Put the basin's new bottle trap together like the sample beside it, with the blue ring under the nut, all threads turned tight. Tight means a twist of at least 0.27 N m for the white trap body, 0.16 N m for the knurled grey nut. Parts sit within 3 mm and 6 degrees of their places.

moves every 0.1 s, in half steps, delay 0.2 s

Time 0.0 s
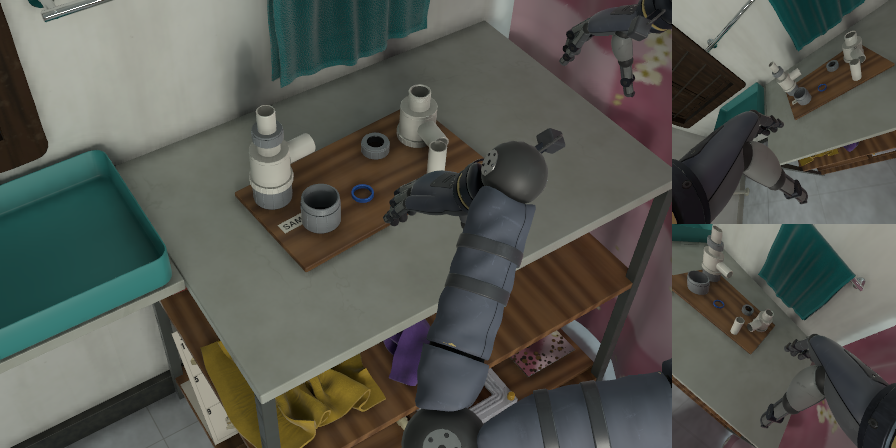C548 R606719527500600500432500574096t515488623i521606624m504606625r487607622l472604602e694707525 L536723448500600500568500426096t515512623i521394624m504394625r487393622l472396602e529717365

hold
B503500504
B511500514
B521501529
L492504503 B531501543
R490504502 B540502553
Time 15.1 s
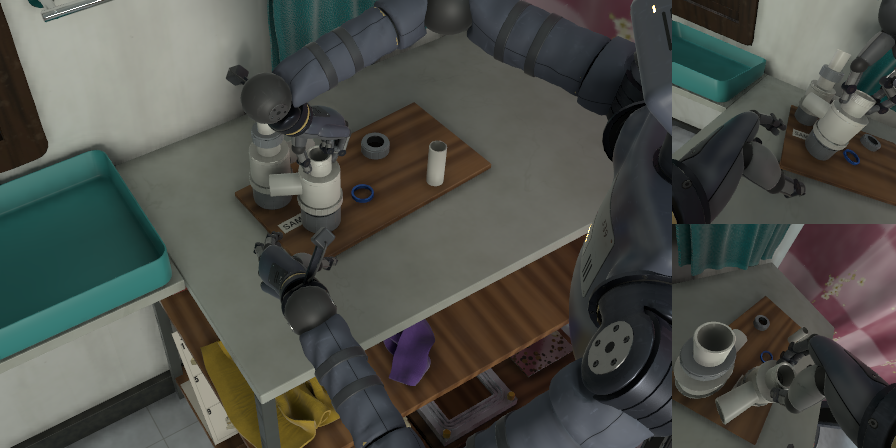C548 R495751516500600500577500564032t516522624i524569625m507569625r490543556l478542551e545687531 L487775486538557573589500454086t515504624i524403625m506403625r490460566l478461560e529761369

R526498495e512482510
R518502498e509486507
R512502498e503488501
R506502498e501486497
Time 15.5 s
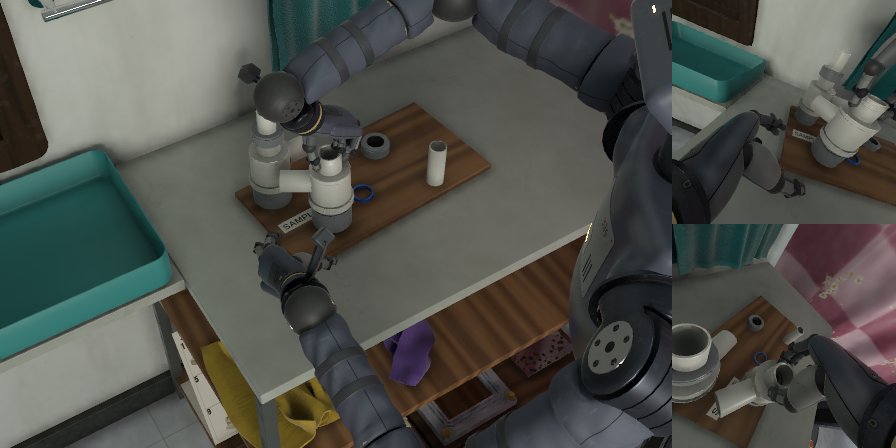C548 R500750515500600500578500563032t519522624i524569625m506569625r490543556l478542551e547683533 L487775486538557573589500454086t515504624i524403625m506403625r490460566l478461560e529761369

R503504497t501541483e499492496
R501510497e495494493
R500516500e495496493
R498514501e496500495
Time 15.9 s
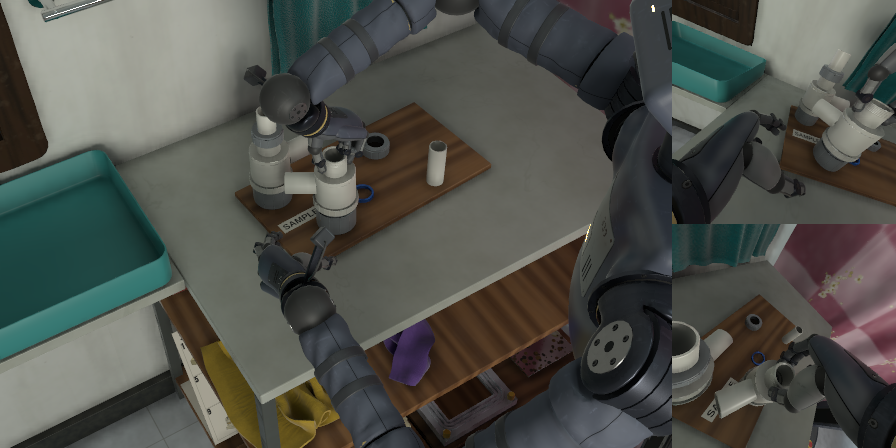C548 R502751514500600500578500563032t518522624i524569625m506569625r490543556l478542551e548680533 L487775486538557573589500454086t515504624i524403625m506403625r490460566l478461560e529760369

hold
hold
hold
R498514501498542501500
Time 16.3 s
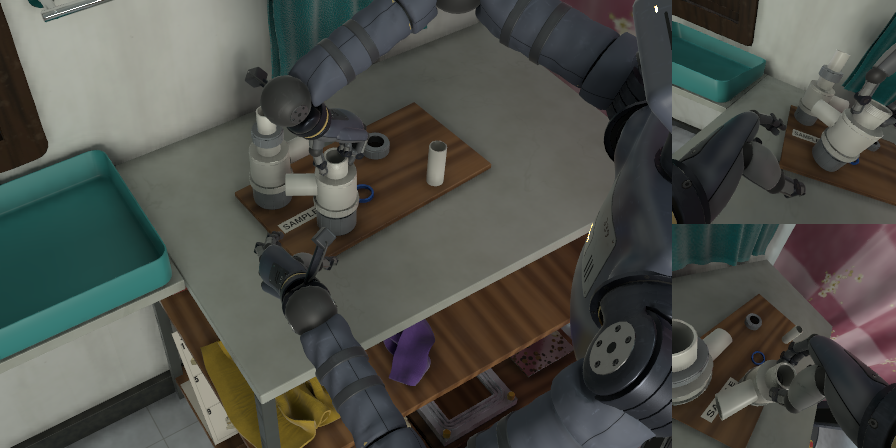C548 R502752514500600500578500563032t517522624i524569625m506569625r490543556l478542551e547679532 L488775486538557573589500454086t515504624i524403625m506403625r490460566l478461560e529760369

R499514503498586501500
R499514503499602498500
R501514502499602498500
R501514502500604500500e518522525
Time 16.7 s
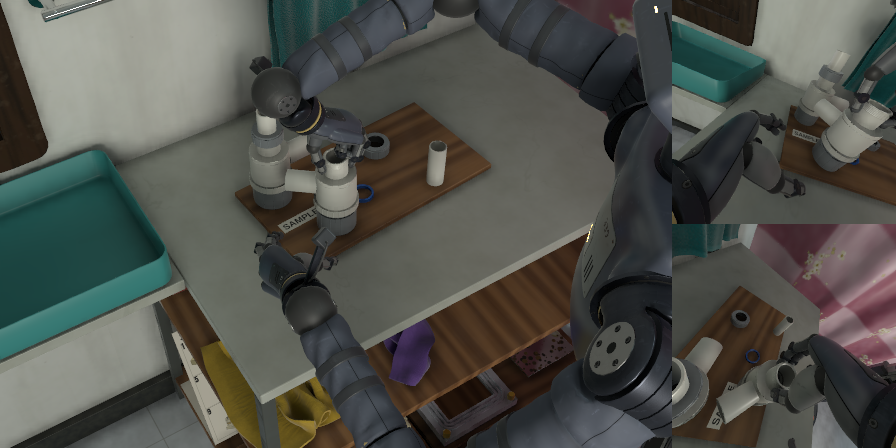C548 R502752514499600500593501536032t514522624i524569625m506570625r490543556l478542551e547682533 L488775486538557573589500454086t515504624i524403625m506403625r490460566l478461560e529761369

R501514502498604501500e527514535
R501514502498604501500
R501514502500604500500
R501514502499604498500
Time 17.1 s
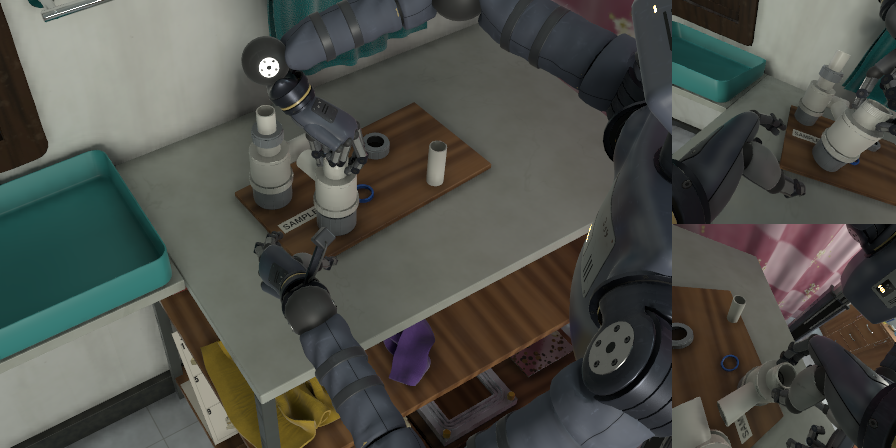C548 R502752514499600500592501461032t513522624i524569625m506570625r490543556l478542551e550685537 L487775486538557573589500454086t515504624i524403625m506403625r490460566l478461560e529761369

R501514502497604499500
R501514502498604501500e579492554
R501514502500604500500e584486548
R501514502500606500500t508541483m500480492
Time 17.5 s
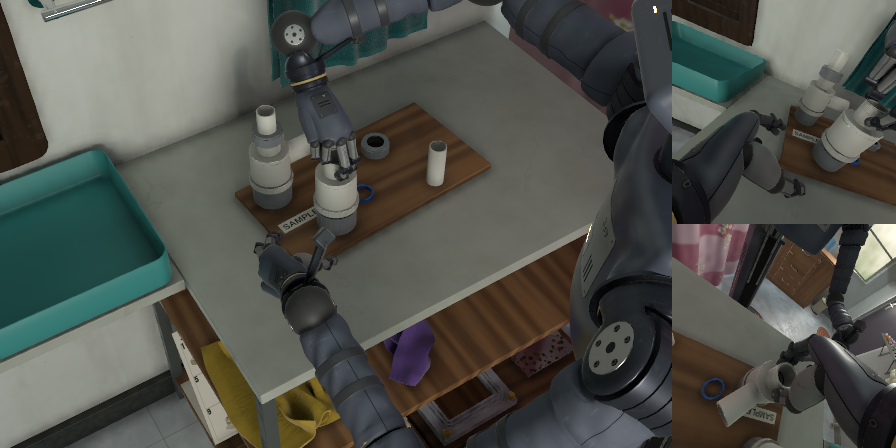C548 R502752514500600500547500412032t513522624i524569625m506570625r490543556l478542551e563686549 L487775486538557573589500454086t515504624i524403625m506403625r490460566l478461560e529761369

R501512502500598500500
R501502502497560499500
R501494502497514499500
R499494503500460500500
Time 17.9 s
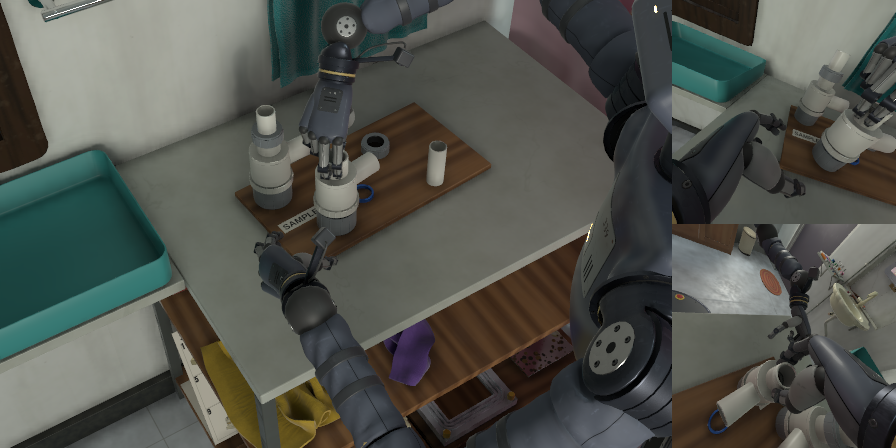C548 R502752514500600501463501407032t513522624i524569625m507570625r490543556l478542551e580682557 L488775486538557573589500454086t515504624i524403625m506403625r490460566l478461560e529761369

R498496501501416502500
R499498498500398500500
R499498498500396500500
R499498498500394500500
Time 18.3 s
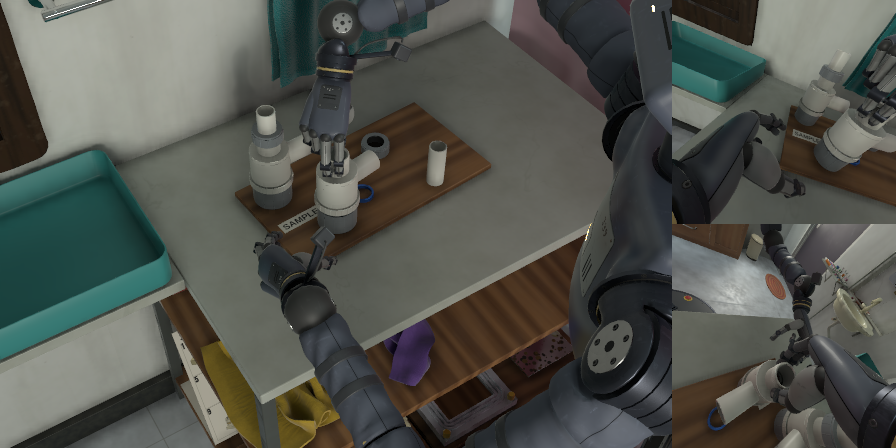C548 R502751515500600500486500401032t515522624i524569625m507570625r490543556l478542551e576684556 L487775486538557573589500454086t515504624i524403625m506403625r490460566l478461560e529761369

R500498500502394499500e419500440
R498498501502394499500t507542483
R497498499502394499500
R499500498502394499500
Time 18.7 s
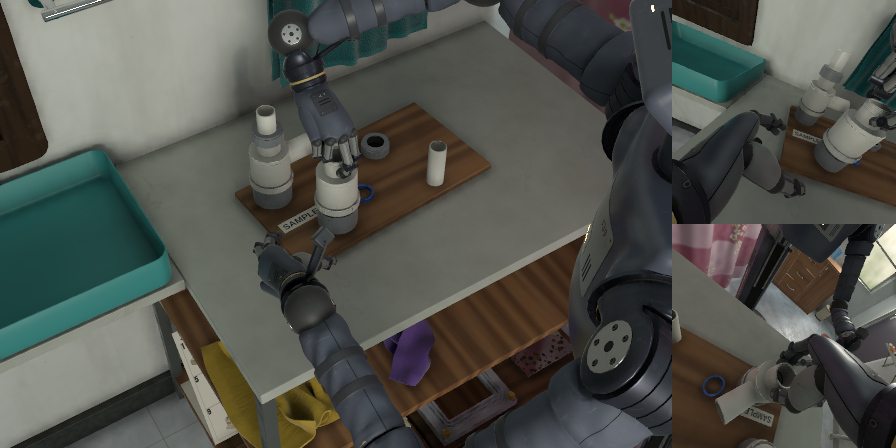C548 R502751515499600500561500421032t515522624i524569625m507570625r490543556l478542551e558686545 L487775486538557573589500454086t515504624i524403625m506403625r490460566l478461560e529761369

R500498500502394499500e466484459
R500498500502394499500e476466464
R500498500502394499500e488456472
R499498498502394499500
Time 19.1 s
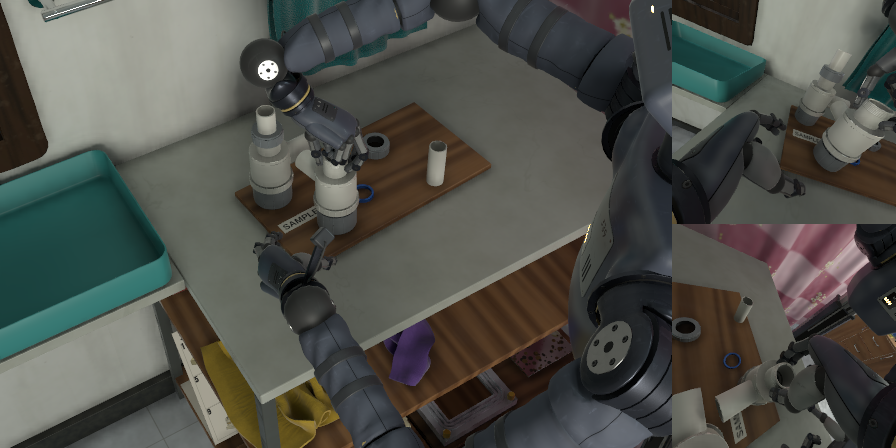C548 R502751514500600499599500489032t516522624i524569625m507569625r490543556l478542551e548684535 L487775486538557573589500454086t515504624i524403625m506403625r490460566l478461560e529761369

R499498498500396500500
R500498500500396500500
R502498499500396500500e525466516
R502498499500396500500
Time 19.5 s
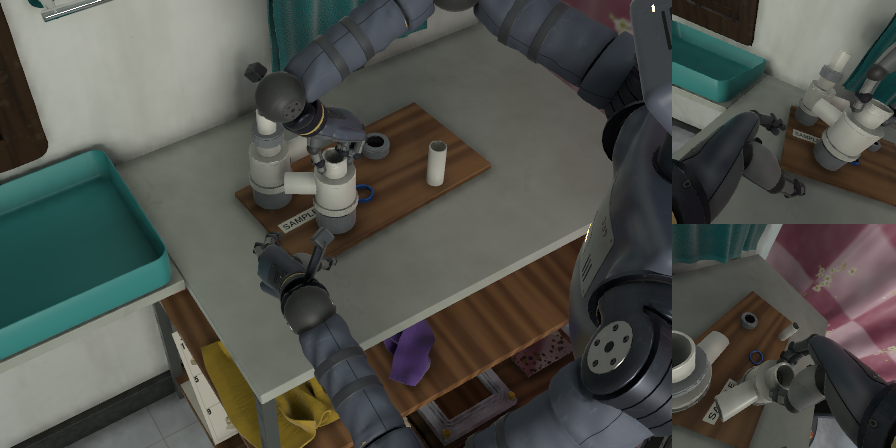C548 R501751514500600500582500557032t516522624i524569625m507569625r490543556l478542551e547677532 L487775486538557573589500454086t515504624i524403625m506403625r490460566l478461560e529760369

R502498499500396500500e545486543
R502498499500396500500
R500498500500396500500
R502500499500394500500
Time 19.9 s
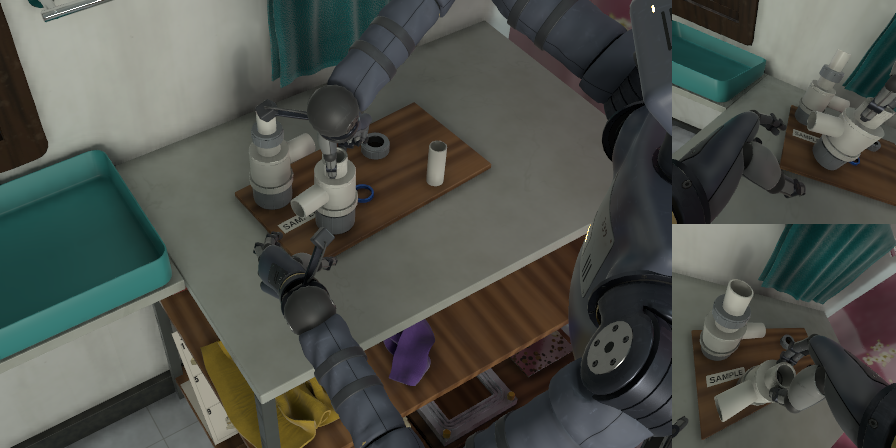C548 R502751514500600500507500600032t516522624i524569625m507569625r490543556l478542551e555672538 L487775486538557573589500454086t515504624i524403625m506403625r490460566l478461560e529760369

R501500497498394501500
R502498499498396501500e594536566
R501498502501398502500
R501500504501404502500
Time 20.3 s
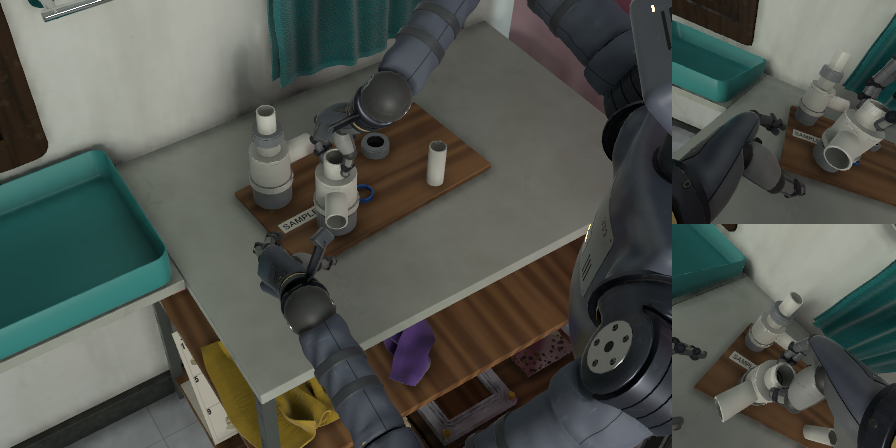C548 R502751514501600500433501574032t516522624i524569625m507569625r490543556l478542551e570672550 L487775486538557573589500454086t515504624i524403625m506403625r490460566l478461560e529760369

R501500502498412501500
R498502501498436501500
R499514503498470501500
R499518503500514500500e495530504
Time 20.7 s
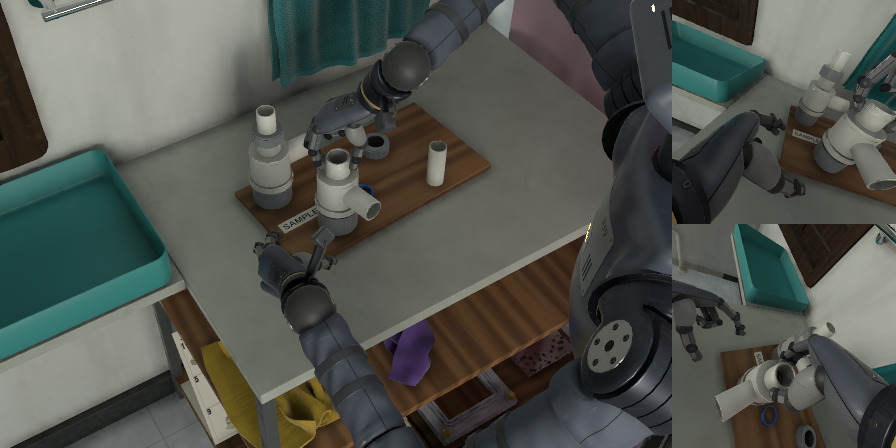C548 R502751514501600500400501509032t516522624i524569625m507569625r490543556l478542551e587678559 L487775486538557573589500454086t515504624i524403625m506403625r490460566l478461560e529761369

R501516502499562498500e469538496
R501514504499592498500
R499514503499604498500
R499514503499608498500
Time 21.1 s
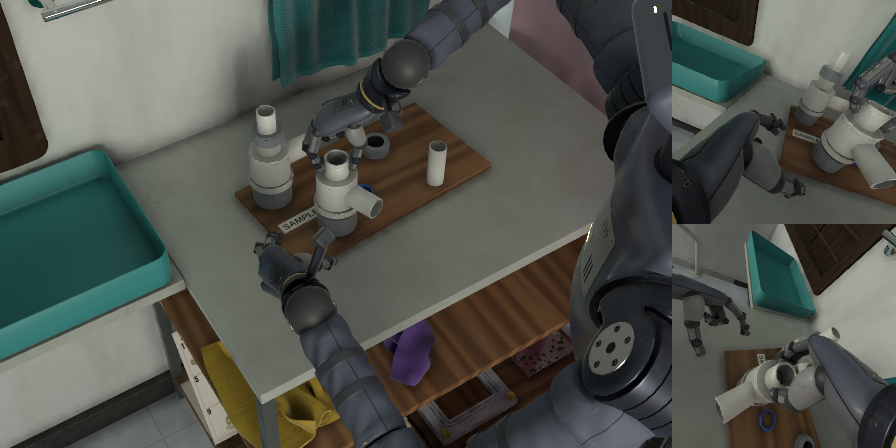C548 R502752514500600500401500516032t516522624i524569625m507569625r490543556l478542551e587683560 L488775486538557573589500454086t515504624i524403625m506403625r490460566l478461560e529761369

R499514503499610498500
R499514503499610498500e406498440
R499514503501610497500e414498438
R499514503501610497500e424498438
